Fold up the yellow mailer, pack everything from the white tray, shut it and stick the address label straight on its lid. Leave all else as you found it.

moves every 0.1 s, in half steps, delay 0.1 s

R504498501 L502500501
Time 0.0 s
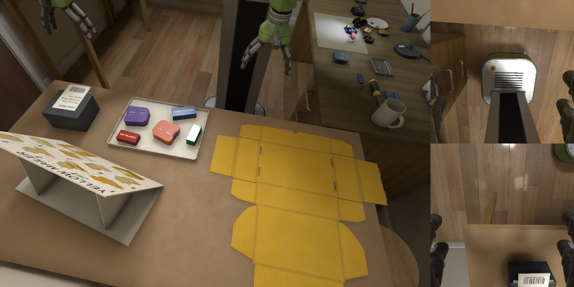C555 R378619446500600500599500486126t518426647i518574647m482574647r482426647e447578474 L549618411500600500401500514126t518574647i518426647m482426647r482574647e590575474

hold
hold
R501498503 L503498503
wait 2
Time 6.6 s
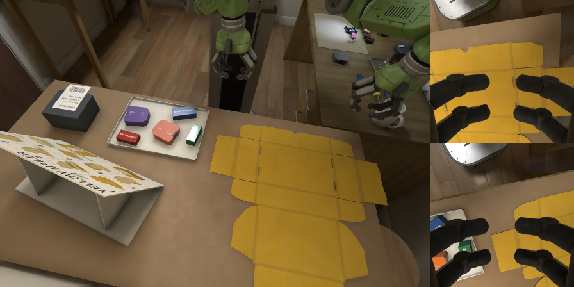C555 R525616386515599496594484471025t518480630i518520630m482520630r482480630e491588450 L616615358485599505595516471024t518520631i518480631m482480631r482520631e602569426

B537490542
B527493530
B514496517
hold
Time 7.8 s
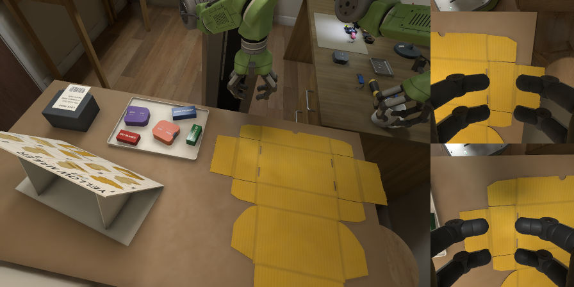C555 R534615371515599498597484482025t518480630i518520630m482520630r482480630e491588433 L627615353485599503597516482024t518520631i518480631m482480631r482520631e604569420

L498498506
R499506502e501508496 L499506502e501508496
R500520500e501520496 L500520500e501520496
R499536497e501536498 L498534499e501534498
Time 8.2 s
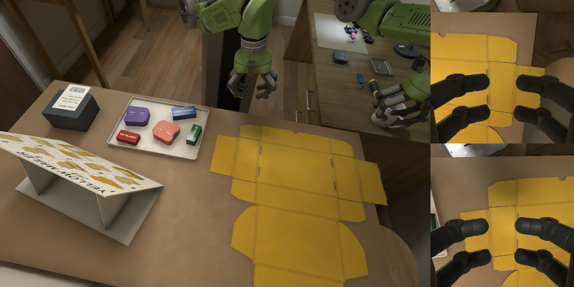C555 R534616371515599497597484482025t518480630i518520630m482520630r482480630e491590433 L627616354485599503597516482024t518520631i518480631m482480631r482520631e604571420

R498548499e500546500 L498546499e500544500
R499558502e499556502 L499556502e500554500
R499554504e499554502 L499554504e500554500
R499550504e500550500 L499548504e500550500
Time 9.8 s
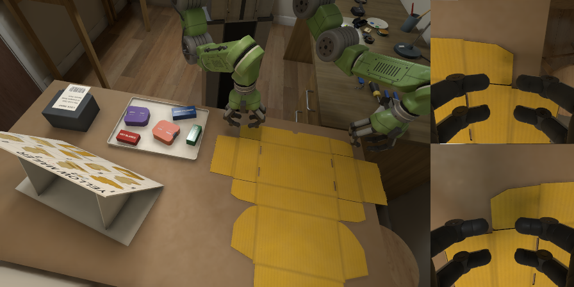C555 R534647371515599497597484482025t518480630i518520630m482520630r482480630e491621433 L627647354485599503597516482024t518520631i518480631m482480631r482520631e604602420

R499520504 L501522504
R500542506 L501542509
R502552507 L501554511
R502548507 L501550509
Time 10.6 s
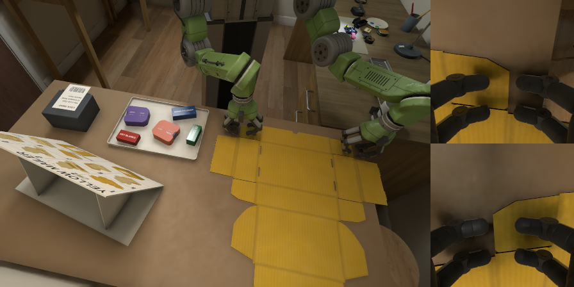C555 R534660373515599498597485482025t518480630i518520630m482520630r482480630e489626437 L627660355485599503597516482024t518520631i518480631m482480631r482520631e604609422

R500512500
L497508501
hold
Rt500499502r500499502 Lt500502501r500502501
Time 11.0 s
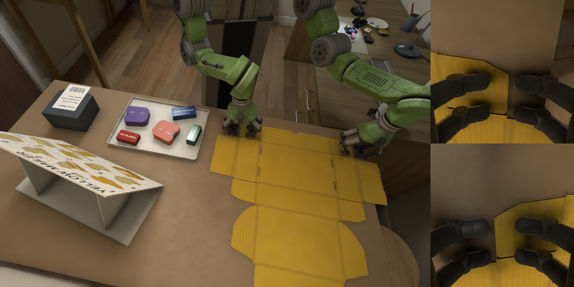C555 R534662372515599497597485482024t518480629i518520630m482520630r482480629e489626437 L627662355485599503597515482023t518519630i518480631m482480631r482519629e604609422

Rr500498502 Lr500502502
R504502501 L493502502t500502502
R508500501t500499502r500498502 L491500503t500502502
R511500499t500499502r500498502 L488500504t500502502r500502502
R511500499r500499502 L486502504
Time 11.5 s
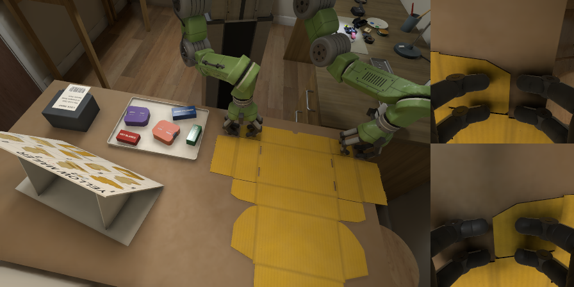C555 R535661372515599497597485482025t518479630i518520630m482520630r482479630e490626436 L627661356485599503597515482025t518521631i518480631m482480631r482521631e603609423

R510500501t500500502 L486502504
R507502498500498500500 L485502508t500500501r500500501
R489502488500492500500r500501501 L479502514499492502500
R473502474501486498500t500501500 L469504524501484503500t500498500r500498500
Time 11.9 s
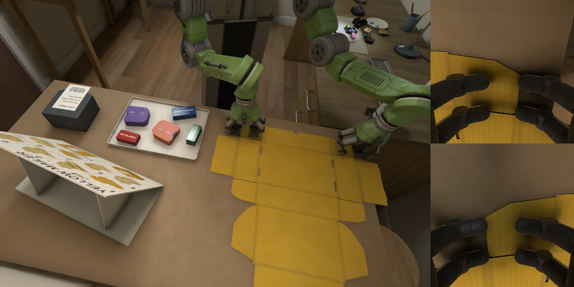C555 R536661372515599498597485483026t518478632i518520630m482520630r482478631e490626435 L625661356485599502597515482028t518524632i518480631m482480631r482523632e602610425

R463504467501482498500 L463506528501482503500t500497499r500497499
R461504464498480499500t500502500r500501500 L460506527501482503500t500496499r500496499
R461502464498480499500r500501500 L458504526501480503500t500495499r500496499
R464502463500480500500t500502500r500501500 L458504526501480503500t500495499r500495499
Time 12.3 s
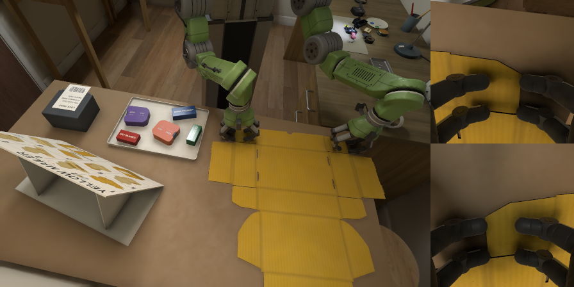C555 R529661365515599499599485495026t518479631i518520630m482520630r482479631e492626432 L619661360485599500599515495028t518524632i518480631m482480631r482523632e598613431

R466502462500480500500 L458504526501480503500t500494498r500495498
R468502462500480500500 L456504525501482503500t500494498r500495498
R468502464500482500500t500502499r500502500 L454504525501482503500t500494498
R470502463500482500500 L453504522501480503500t500494498r500495498
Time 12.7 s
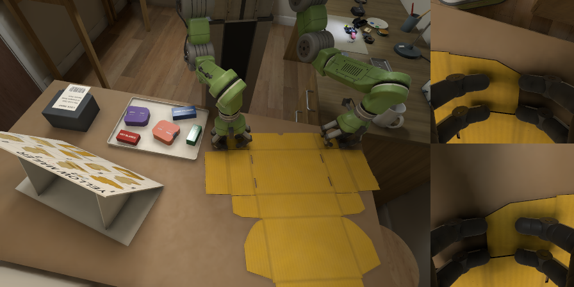C555 R522661357515599502598485509026t519479631i518520630m482520630r482479631e494624426 L612661365485599498599515508026t518522631i518480631m482480631r482522631e594615438

R470502463501480498500t500503499 L451502522501480503500t500494498r500495498
R474502464499482497500 L453502520501482503500r500495498
R484502478498488499500 L468502513501488503500t500493498r500495498
L483502507
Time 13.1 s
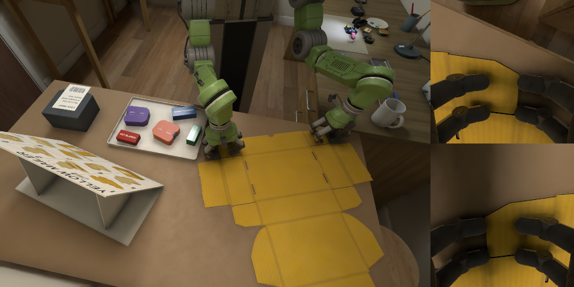C555 R516661350515599503597484521026t519478631i518520630m482520630r482479631e494623420 L604661369486599497597515521026t518522631i518480631m482480631r482521631e592617443

Rt500504499r500503499 L491502503t500493497r500495498
hold
hold
R509496505 L489496501
R511490506 L487488500
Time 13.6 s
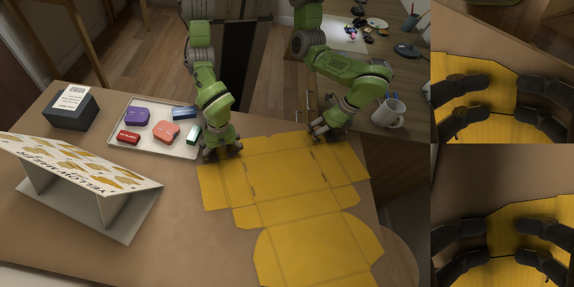C555 R515661349514599503596485522026t519478631i518520630m482520630r482479631e494623419 L603661369485599497596515522025t518521631i518480631m482480631r482520630e592617443

R513484506t500506498 L487482500
R513478506r500506498 L487478500
R513474506t500509496r500508497 L485476499
R515472507 L484474499499500502500
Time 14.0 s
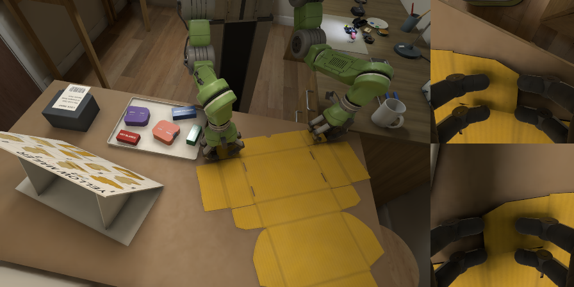C555 R516658349514599503596486522029t519475633i518520630m482520630r482476632e494622419 L603658369485599497596515522026t518522631i518480631m482480631r482521631e592615443

R520470509t500510495r500509496 L480470498
R527468509t500507497i500499500m500499500r500506497 L473468498r500494498
R534468511503500497500t500506497i500496498m500496498r500507497 L466468495t500492497
R541470511t500504498r500505498 L460470493t500495498i500498500m500498500r500497499
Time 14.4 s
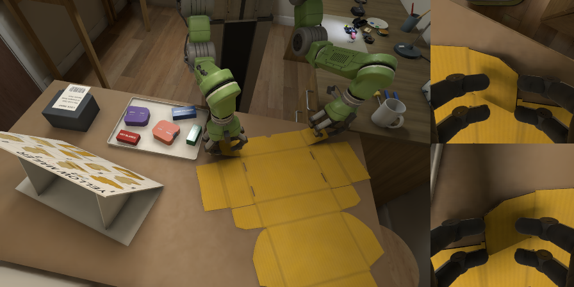C555 R518651350514599502597486522027t519477630i518520630m482520630r482478630e495617418 L600651368486599496597515521025t518521630i518480631m482480631r482520630e591612441

R548474514t500501501i500499500m500499500r500501501 L454476493
R552480515t500498502i500503501m500503501r500498502 L448482491t500498500r500501501
R556488516503500497500t500497503e508484502 L446488491501500504500t500500501r500502502
R554496516502500494500i500503501m500503501e508490502 L446494491500500506500t500501502r500504503
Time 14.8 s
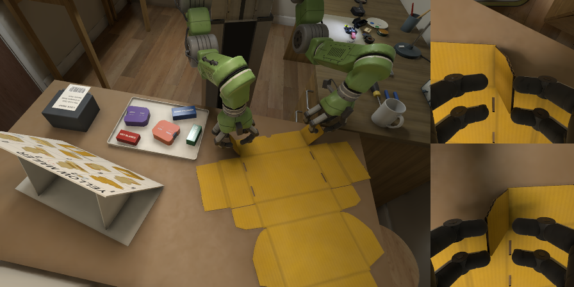C555 R527644352515599503596485522025t519478628i518519630m482519630r482479628e497611417 L591644366485599496597515521023t518517627i518478631m482478631r482517627e590610439

R554504516503500491500r500498503e506502502 L446502491499500508500t500503503r500506504
R550514514504500489500e506510502 L448510491499500510500t500504504r500507505
R546522513504500489500t500496504r500496504 L452518493498500512500t500505504r500508505
R542528512504500489500 L456526494498500512500t500506505r500509506
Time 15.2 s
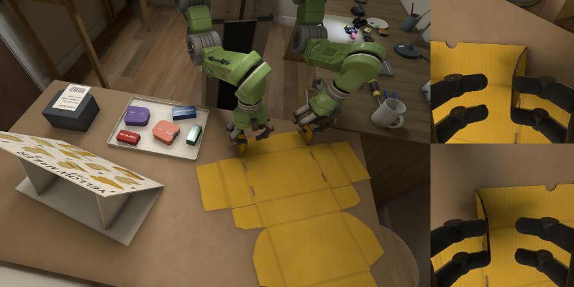C555 R538644354520598504596480522025t518480628i518521630m482521630r482481628e498612417 L581644364481598496596520521025t518519629i518478631m482478631r482519629e589613438

R537528510502500488500t500498502r500496503 L463524492496498511500t500504502r500502501
R528528509502500488500t500501500 L470528494497498509500r500499499
R520530509502500488500e495510509 L479530499497500509500r500498498
R515532507501500490500t500501499 L485532499497500509500
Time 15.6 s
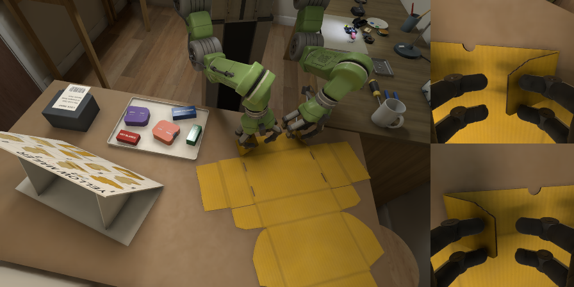C555 R545650356527596506594473521029t519476632i518521630m482521630r482475632e498616418 L573650362474596494594527521030t518524632i518478631m482478631r482523632e589618438

R509534505 L489534501498500508500t500500499
R506532502r500500499 L494532500
R502520501501500498500 L497520501
R497500501r500500499 L502500501
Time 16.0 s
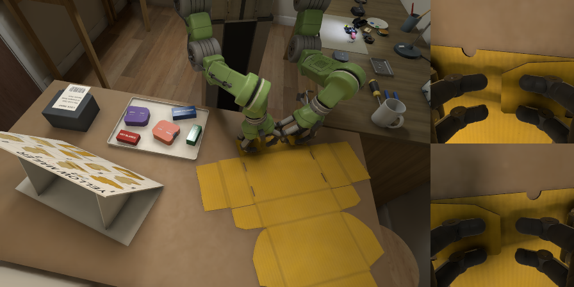C555 R547657356530595507593469521028t519477631i518521630m482521630r482476632e498618420 L571657362470595493593531521029t518523631i518478631m482478631r482523631e589621440

R485458493 L515458499m500499500
R472420482r500501500 L533420494
R466406470499500502500 L544406487501500498500t500499500
R464418457498500506500 L552418477502500494500
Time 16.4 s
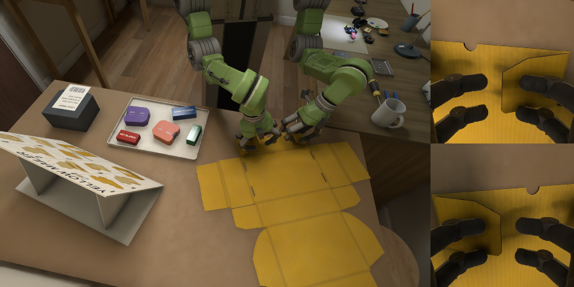C555 R544647354531595507593469521028t519477631i518521630m482521630r482476631e498613416 L576647361470595493593531521029t518524631i518478631m482477631r482523631e590615436

R462446437499500510500 L561446461503500491500
R459474419498500514500i500502500m500502500r500501500 L569472443504500487500
R460494405496500518500 L578494431504500482500
R462506399496500518500t500501500e511456428 L577508424504500482500
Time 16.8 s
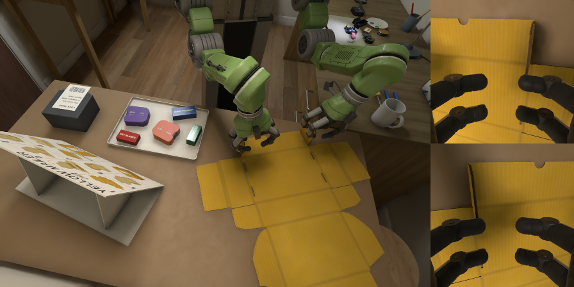C555 R535638340524597506595476521029t519477631i518522631m482522631r482477631e501604403 L589637352476597495595524521029t518523631i518478631m482477631r482523631e594606423

R467518396496500513500 L574520421502500486500
R471526396t500503500i500498500m500498500r500502500 L571526420499500491500t500498500i500502500m500502500r500498500
R475534397497500503500t500503499i500496499m500496499r500504498 L567534419497500495500t500498499i500504499m500504499r500496499
R479536396t500501500i500498500m500498500r500502500 L564536416t500498500i500501500m500502500r500498500
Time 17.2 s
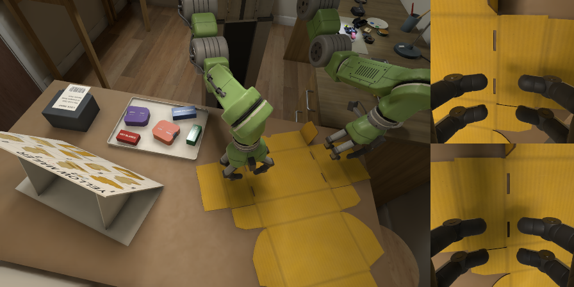C555 R529642318516599505596483522027t519479631i518522630m482522630r482478631e502598386 L604642335484599498596516521027t518522631i518479631m482478631r482522631e599603407

R481540397496502501500t500502499i500497499m500497499r500504499 L562538415t500498499i500504499m500504499r500496499
R481536403t500499500i500500501m500500501r500499500 L558536420t500500501i500499500m500500501r500501500
R488522439t500499500r500499500 L536522449m500499500
R495506477t500499501 Lt500501500
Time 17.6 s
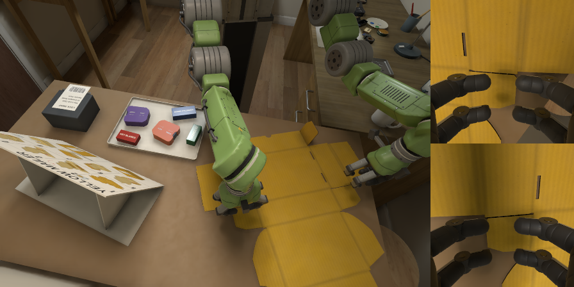C555 R525650297515599505596484521024t519480630i518520630m482520630r482481630e502592370 L617650318484599498596516521023t518520631i518481630m482481631r482519630e606595393

Ri500501500m500501500 L501498503m500499500
hold
hold
hold
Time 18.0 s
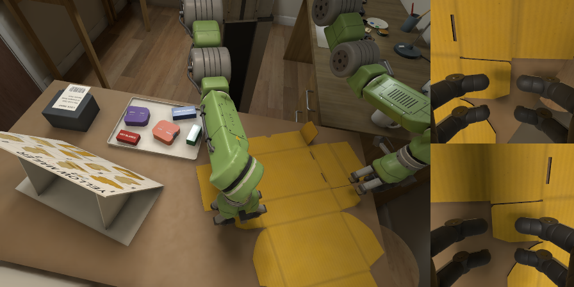C555 R525650297515599504596484521025t519479631i518520631m482520631r482480630e502592371 L617650318485599497596516521025t518521630i518479630m482479631r482521630e606596394

R503502499 L499502497
R503502499 L500502500
L499500502
hold
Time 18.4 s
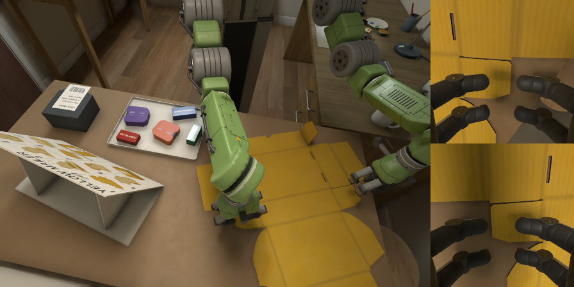C555 R525651296515599504596484521026t519479631i518521631m482521631r482480630e502592370 L618651317485599497596516521025t518521630i518479630m482479631r482521630e606596394

hold
R499530504 L499532504
R496560505 L497562503
R498556506 L497556503
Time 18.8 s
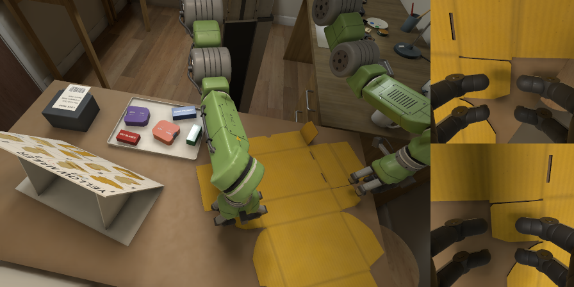C555 R525655296515599504596484521026t519479631i518521631m482521631r482480630e502594371 L617655317485599497596516521025t518521630i518479630m482479631r482521630e606597394

R499526502 L497524501
R501510503 L499508502
R503506505 L496506505
R506502506 L493504502
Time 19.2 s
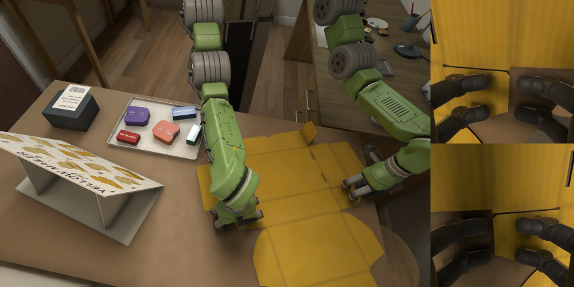C555 R525661296515599504596484521026t519479631i518521631m482521631r482480630e502595371 L617661317485599497596516521025t518521630i518479630m482479631r482521630e605598394

R511500506 L489500501
R513500506 L485500499
R511498504 L485498499
R509494505 L487494500r500499501
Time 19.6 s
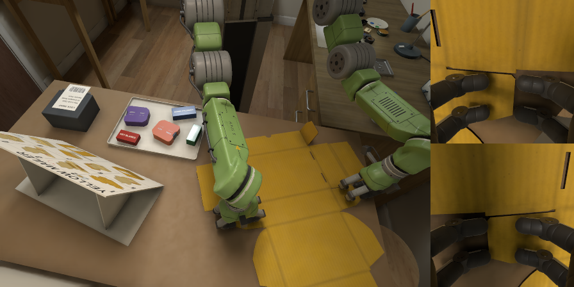C555 R527661297515599503596484521026t519479631i518521631m482521631r482479630e503595371 L615661317485599497596515521026t518521630i518479630m482479631r482521630e604599394

R509488505t500501499 L489488501t500498500
R509482505t500503499 L489482501
R509476505t500504498r500504499 L489478501t500495499r500496499
R511472506t500505498 L489474501r500495498
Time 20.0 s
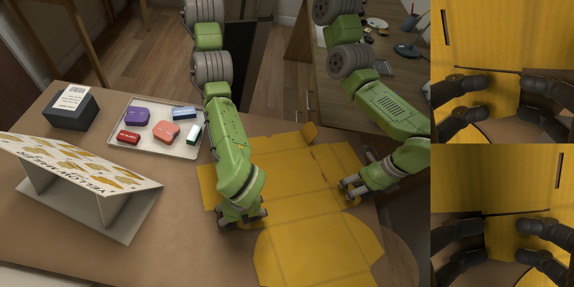C555 R528659297515599503597485521029t519476632i518521631m482521631r482476632e504595371 L614659316485599496596515522029t518524632i518479630m482479631r482524632e604598394

R513470506t500506497r500506499 L487470500t500493498r500494498
R518468508t500505497i500499499m500499499r500504498 L481468500t500493497r500494497
R523468507t500506497i500495498m500495498r500506497 L475466498t500495498i500501500m500501500r500495498
R530468510i500494497m500494497r500507497 L468466496t500495497i500504498m500504498r500494497
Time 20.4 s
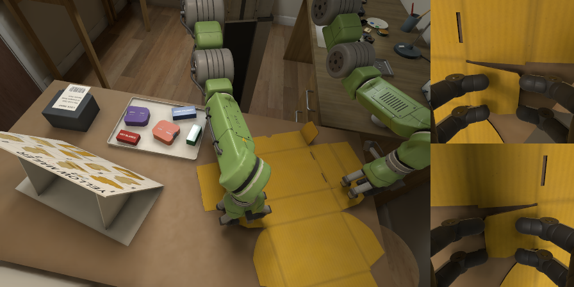C555 R529652297515599503597485521028t519476631i518520630m482520630r482477631e505593371 L613652316486599496597515522028t518523632i518479630m482479631r482523631e603597393

R536468512t500504499i500497499m500497499r500504499 L461470496t500496498
R544472512t500500501i500502501m500502501r500500501 L454474493t500499500i500501500m500501500r500499500
R550478514t500497502i500505502m500505502r500497502 L448480491t500503502i500497501m500497501r500502502
R554486516 L444486490501500504500r500503502
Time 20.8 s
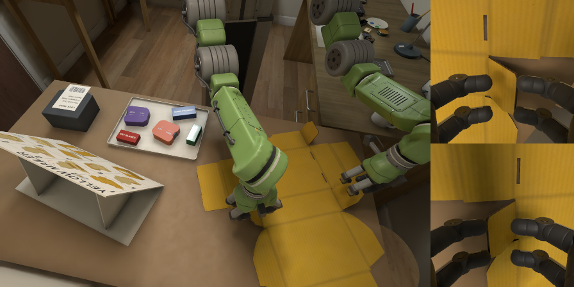C555 R536645299515599503597485521023t519478629i518517629m482517629r482479629e508591372 L606645314486599496596515522022t518521629i518482629m482482629r482520629e600595392

R554494516501498496500 L444494490500500506500i500497501m500497501
R554504516502498492500 L446504491499500508500
R552514515504500489500 L448514491499500510500r500502502
R548522514504500489500t500497503r500498502 L452524493499500510500t500502503
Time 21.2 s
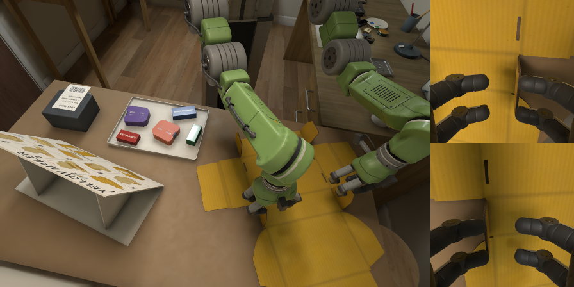C555 R547643301518598503596482522027t518478629i518521630m482521630r482479629e512591372 L595643312482598495596518522026t518522629i518479630m482479631r482521629e596594390

R542530514504500489500r500496503 L456532494498500512500t500504504r500504504
R534536511504500489500r500495503 L464536494498500512500
R529528507502500488500t500500501 L470526494496500511500r500501501
R520528509501500490500t500501500r500501500 L477528501497500509500t500499500
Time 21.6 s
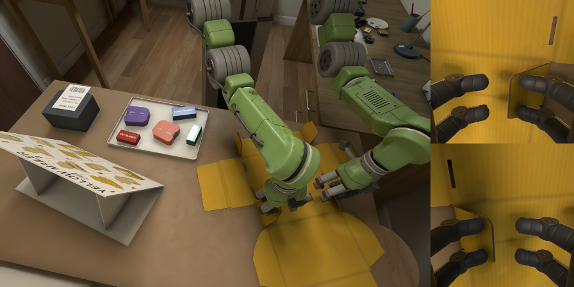C555 R556649303525597506594474521030t519475632i518521630m482521630r482476632e514593372 L587649310475597495594525521030t518525633i518479630m482479631r482524632e595596390

R514530509501500490500r500502499 L482530503497500509500t500498499r500499499
R508532507t500501499 L489532501
R505532504 L496532501t500499499
R503520503 L497520501
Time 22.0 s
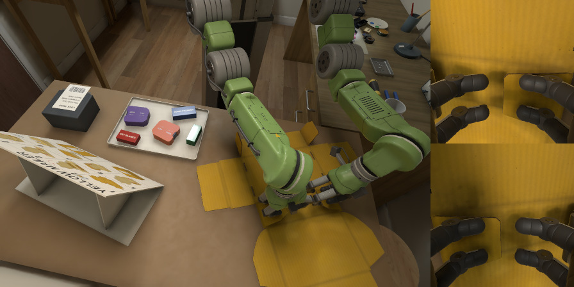C555 R559655304530595507593469521028t519477631i518521630m482521630r482477631e514595373 L583655309470595494593530521028t518523632i518479630m482479631r482523631e595598391

R497500503 L501498503
R481454506 L513454513
R463414509 L527416526
R449402513499500502500 L541404537
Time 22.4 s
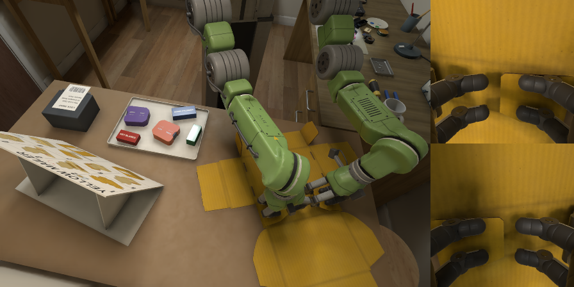C555 R557651304530595507593469521028t519477631i518521630m482521630r482477631e512595374 L585652310470595493593531521028t518523631i518479630m482479631r482523631e596598393

R439418520501500504500 L548418545501500496500
R422450527499500510500 L562448556504502489500i500499500m500499500
R406478530497500516500i500502500m500502500 L572478568505502485500
R394502535498500518500 L580502577508500484500m500499500
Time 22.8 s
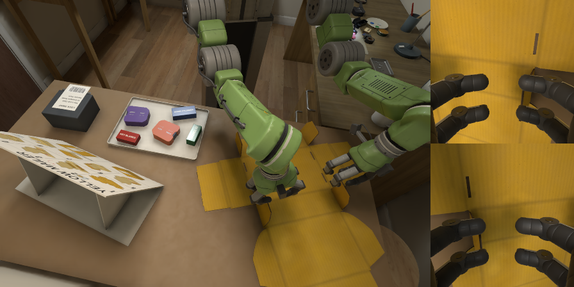C555 R543638309526596505594474521028t518477631i518521630m482521630r482477631e506596379 L596638320475597493594526521028t518523631i518478630m482478631r482523631e599599399

R389512535499500516500t500503500i500499500m500499500r500502500 L583514580507500485500t500498499i500501500m500501500r500497499
R388524535500500513500t500503499i500496499m500496499r500504499 L586524579506500489500t500497499i500503499m500504499r500496498
R388532533501500509500t500502500i500499500m500499500r500502500 L588534577502500492500i500501500m500501500r500498499
R389540529t500502499i500497499m500497499r500504499 L589540574t500498499i500504499m500504499r500496499
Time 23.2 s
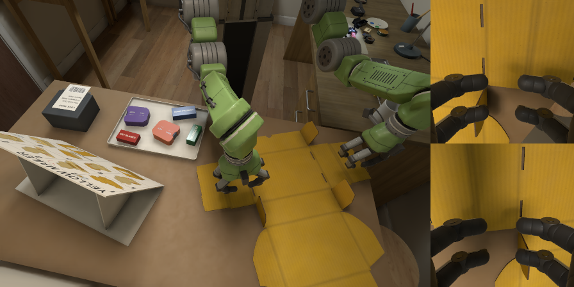C555 R520641315517599503596483521025t518479631i518520630m482520630r482479630e498600388 L613641336483598495596518522025t518521631i518480630m482480630r482520630e603604411

R397540525t500501500i500501500m500501500r500500501e463514528 L583540567t500500501i500500501m500499500r500500501
R434526516t500499500r500499500e478506516 L553526545503500499500t500500501
R472508508t500499500i500501501m500501501e492500504
Rr500499500e501500498 Li500499500
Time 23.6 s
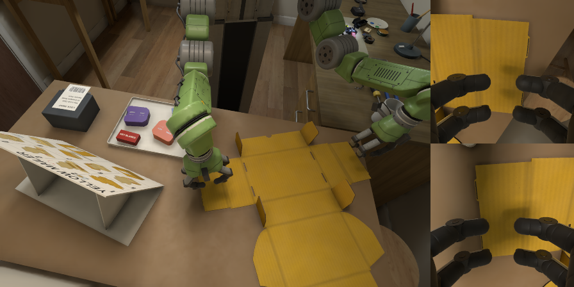C555 R503647319516599504596484521025t518480630i518520630m482520630r482480631e492602392 L627648347484599496596517522024t518520631i518480631m482480630r482520631e606606417

hold
hold
Lt500500499
L501496504
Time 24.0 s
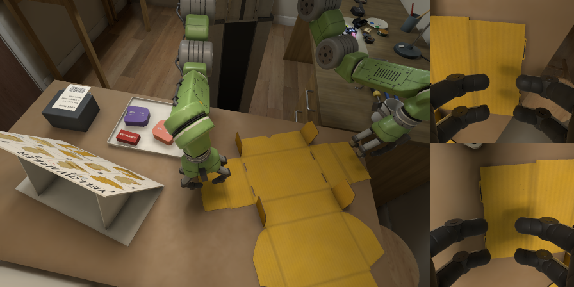C555 R503648319515599504596484521025t518479630i518520631m482520631r482479630e493602392 L627648347484599496596516522024t518520631i518480631m482479630r482520631e605606417

R499496504
L501496504
hold
hold
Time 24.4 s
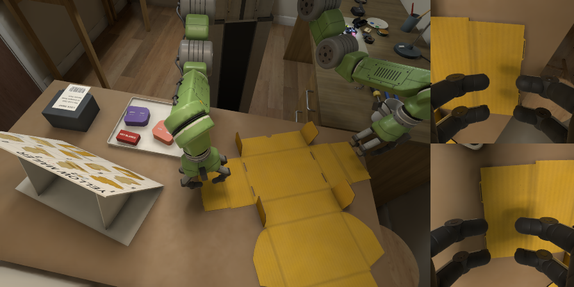C555 R503647319515599504596484521025t518479630i518520631m482520631r482479630e493602393 L627647347484599496596516522024t518520630i518480631m482479630r482520631e605606417

hold
R496522501 L506522502
R490546499e497528501 L512546502e504526501
R486558498498500499500e498520499 L514558502e504532501
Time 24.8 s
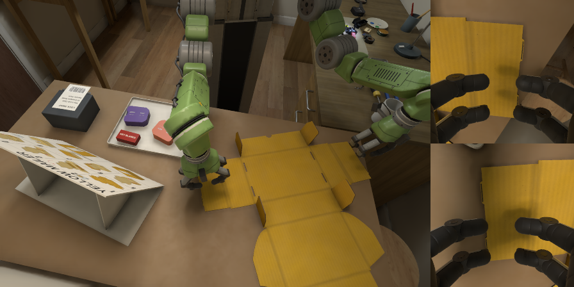C555 R502652319515599504596484521025t518479630i518520631m482520631r482479630e492604393 L628652347484599497596516522024t518520630i518480631m482479630r482520631e606608417

R488554498 L514554502
R494536500e497520501 L508536501e502508501
R497520503 L501520503
R499508502 L499508504
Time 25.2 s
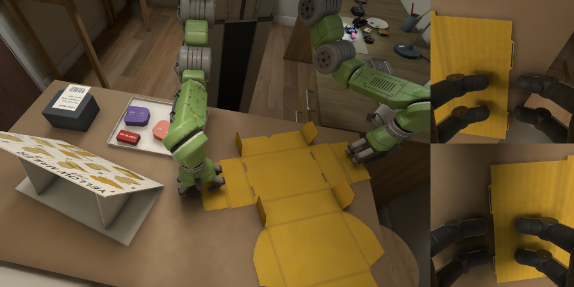C555 R501660318516599503596484522025t518479630i518520631m482520631r482479630e492608393 L630660347484599497596516522024t518520630i518480631m482479630r482520631e606612418

R501506503 L497506503
R507504504 L494504500
R511502504 L488502498
R513500504 L485500499
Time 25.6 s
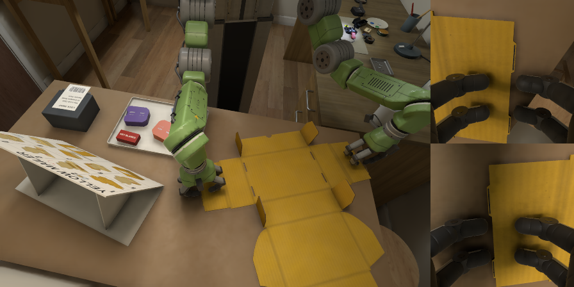C555 R502661319515599503596484522025t518479630i518520631m482520631r482479630e492609394 L629661347485599496596516522024t518520630i518480631m482479630r482520631e606612418

R513498504 L485500499
R511494506 L487494500r500501500
R509490505t500501500 L490490499500502500500
R508486502r500503499 L492486499
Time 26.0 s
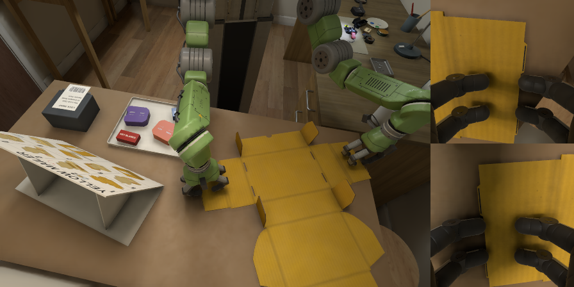C555 R503660319515599503596485522028t519476631i518520631m482520631r482476632e493609394 L627660347485599497596515522028t518524631i518480631m482479630r482523631e605612418

R508482502t500504499 L492482499t500496499r500497499
R509478505t500505499r500505499 L489478501t500495499r500496499
R511476506t500506498r500506498 L489476501t500494498r500495498
R515472507t500507498 L485472499t500495498i500501500m500501500r500496498
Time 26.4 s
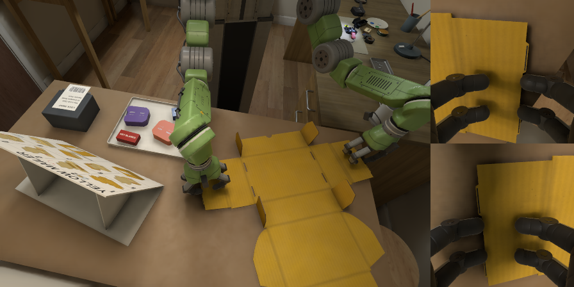C555 R504656319515599503596485521029t519475632i518520631m482520631r482476632e493607394 L626656347485599497597515521029t518525632i518480631m482479630r482524632e605611418

R519470506t500508497r500508497 L482470498t500494497i500504498m500504499r500493497
R523470507t500505497i500497499m500497499r500506497 L476468496t500492496i500508497m500507497r500491496
R528470509t500506497i500494497m500494497r500507496 L472468495t500493497i500505498m500504498r500493497
R532474511t500505498i500495498m500495498r500506497 L466472495t500495498
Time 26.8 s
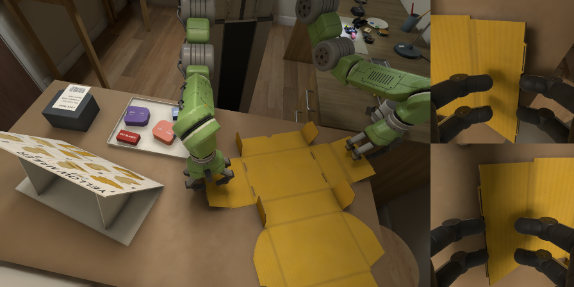C555 R507649320515599502596485522024t519478630i518518630m482518630r482478630e494605394 L623650346486599496597515521020t518522630i518485628m482485628r482521630e604608417

R537478510 L462476494
R539482511r500504500 L460482493t500498500r500497500
R539484511 L460486493t500497500i500499500r500497500
R536490512t500501501i500502501m500502501 L462490494t500499501i500497501m500499501r500498501e489490496
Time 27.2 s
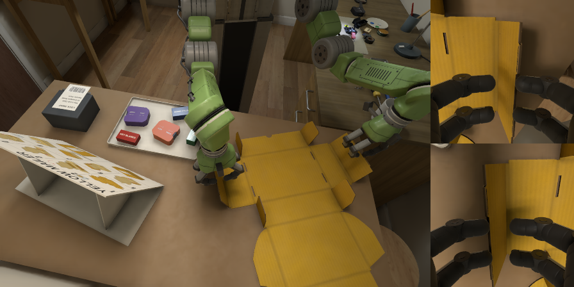C555 R514645321515599503596485522018t519481629i518515628m482515628r482482629e496603394 L616645344485599496597515521017t518519628i518485628m482485628r482519628e602606416

R534490511i500503501m500503501r500500501e506498502 L466490495m500498501r500499501e489484501
R523476507t500498501i500505502m500505502r500497501 L478474495t500503502i500495502m500495502r500503502
R509464505t500498501 L489464501
R503470505i500503501m500503501r500497501 L497470503t500502501
